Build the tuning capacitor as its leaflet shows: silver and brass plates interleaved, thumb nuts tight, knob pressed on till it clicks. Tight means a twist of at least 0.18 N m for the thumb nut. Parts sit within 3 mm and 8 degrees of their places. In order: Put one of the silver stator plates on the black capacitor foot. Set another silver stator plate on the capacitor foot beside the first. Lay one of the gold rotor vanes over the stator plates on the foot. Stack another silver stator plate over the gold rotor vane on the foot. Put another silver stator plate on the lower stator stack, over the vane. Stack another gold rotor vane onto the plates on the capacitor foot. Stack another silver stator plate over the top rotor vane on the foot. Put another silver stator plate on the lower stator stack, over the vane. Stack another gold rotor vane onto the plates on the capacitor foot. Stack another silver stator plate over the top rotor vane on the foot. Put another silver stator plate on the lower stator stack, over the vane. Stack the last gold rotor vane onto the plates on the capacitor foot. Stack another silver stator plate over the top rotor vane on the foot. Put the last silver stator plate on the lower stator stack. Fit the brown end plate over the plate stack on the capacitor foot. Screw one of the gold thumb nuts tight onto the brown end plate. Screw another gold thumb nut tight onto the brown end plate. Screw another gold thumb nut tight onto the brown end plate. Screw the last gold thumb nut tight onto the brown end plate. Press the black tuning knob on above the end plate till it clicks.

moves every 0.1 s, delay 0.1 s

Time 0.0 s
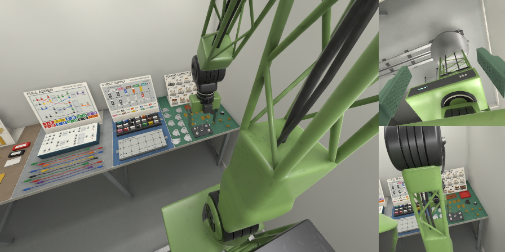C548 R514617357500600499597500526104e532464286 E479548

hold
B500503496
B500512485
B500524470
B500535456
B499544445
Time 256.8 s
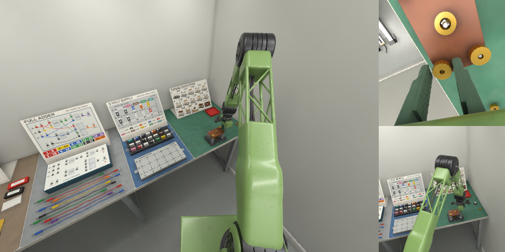C544 R570713453500600500458500591032e564544405 E499544

R500500500500458500500
R500500500500461500500
R500500500500476500500
R500500500
R500500500500499500500
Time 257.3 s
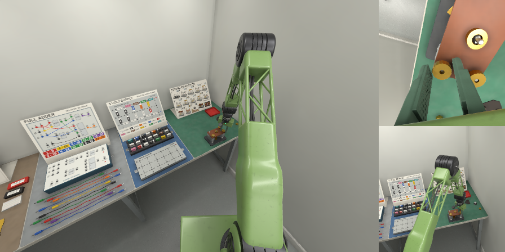C544 R570713453500600500411500545032e564544405 E499544

hold
R500500500500500500488
hold
hold
hold
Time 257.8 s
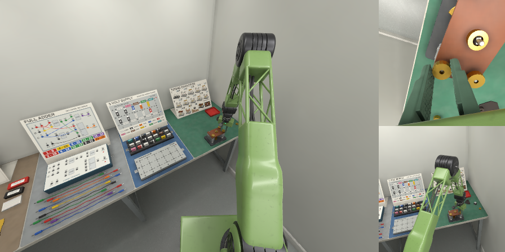C544 R570713453500600500410500544025e564544405 E499544

hold
R500500500500500500492
R500500500500510500500
R500500500500526500500
R500500500500537500500
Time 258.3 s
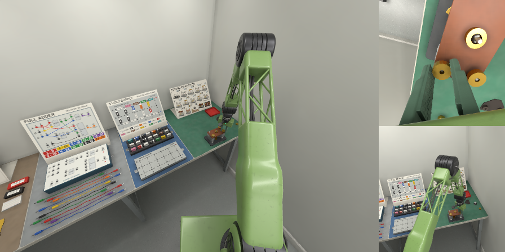C544 R570713453500600500413500549024e564544405 E499544

R500500500500541500500
R500500500501542500500
R500500500501542500500
R500500500500542500500
R500500500500542500500
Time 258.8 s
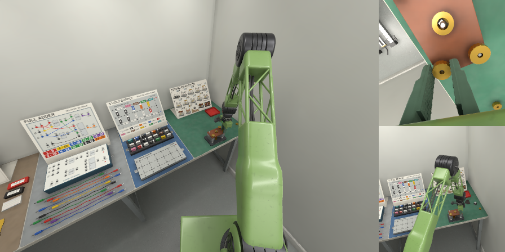C544 R570713453500600500477500597024e564544405 E499544

R500500500500541500500
R500500500500541501500
R500500500500542501500
R500500500500542500500
R500500500500541500500
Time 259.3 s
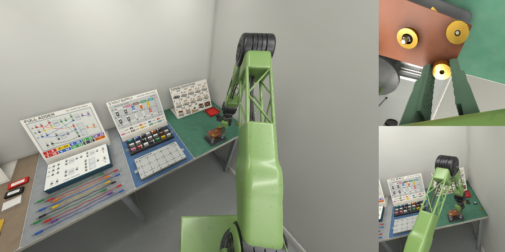C544 R570713453500600500552500585024e564544405 E499544

R500500500500541500500
R500500500500542500500
R500500500500542500500
R500500500500542500500
R500500500500542500500
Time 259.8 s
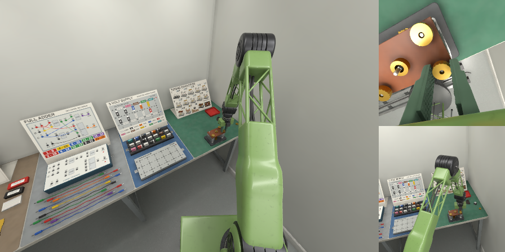C544 R570713453500600500595500531024e564544405 E499544

R500500500500541500500
R500500500500541500500
R500500500500542500500
R500500500501542500500
R500500500501542500500
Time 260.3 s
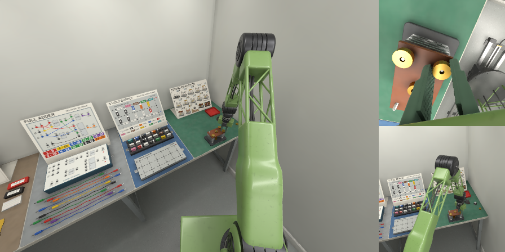C544 R570713453500600500589500455024e564544405 E499544

R500500500500541500500
R500500500500541500500
R500500500500542500500
R500500500500542501500
R500500500500542501500
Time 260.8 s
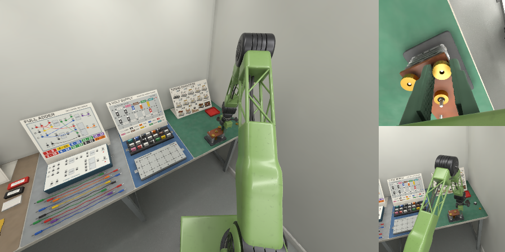C544 R570713453500600500523500403024e564544405 E499544

R500500500500541500500
R500500500500541500500
R500500500500532500504
R500500500500516500500
hold
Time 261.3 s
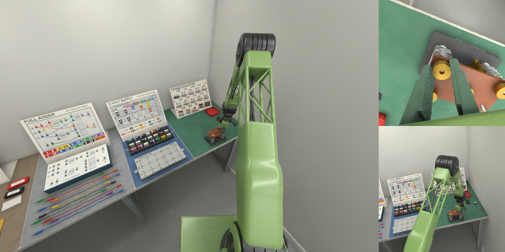C544 R570713453500600500457500410024e564544405 E499544

hold
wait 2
R500500500500517500500
R500500500500535500500
R500500500500541500500
R500500500500541500500
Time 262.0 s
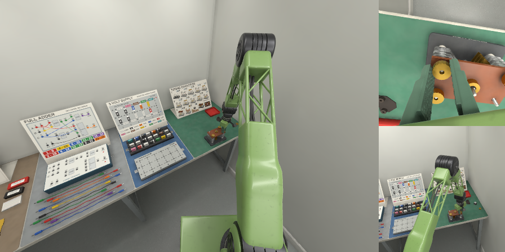C544 R570713453500600500435500424024e564544405 E499544

R500500500500542500500
R500500500500539500500
R500500500500524500500
R500500500500509500500
hold
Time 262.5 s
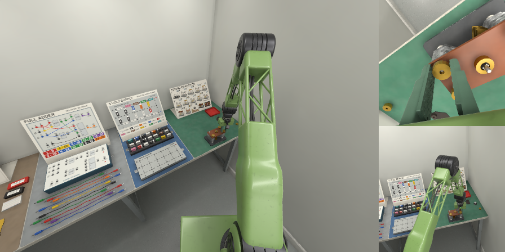C544 R570713453500600500402500481024e564544405 E499544

hold
R500500500500499500510
R500500500500499500507
hold
hold
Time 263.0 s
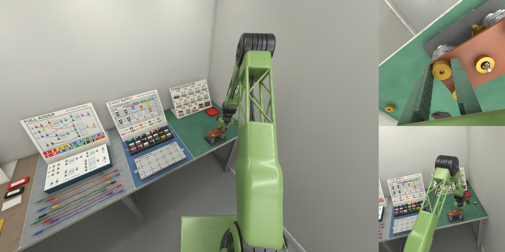C544 R570713453500600500402500482032e564544405 E499544

R500500500500498500500
R500500500500483500500
R500500500500467500500
R500500500500460500500
R500500500500458500500
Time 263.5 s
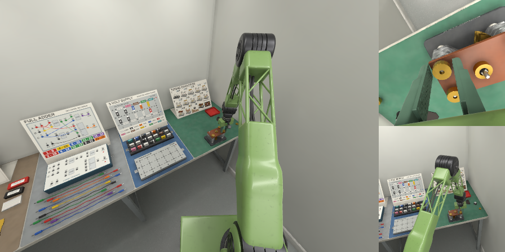C544 R570713453500600500409500458031e564544405 E499544

R500500500500458500500
R500500500500458500500
R500500500500459500500
R500500500500459500500
R500500500500458500500
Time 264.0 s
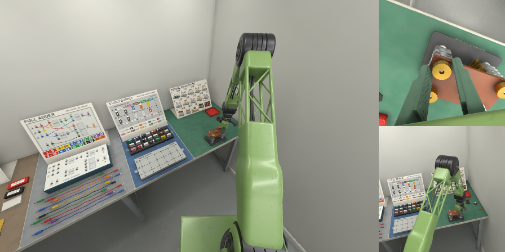C544 R570713453500600500465500406031e564544405 E499544

R500500500500458500500
R500500500500459500500
R500500500500459500500
R500500500500458500500
R500500500500458500500
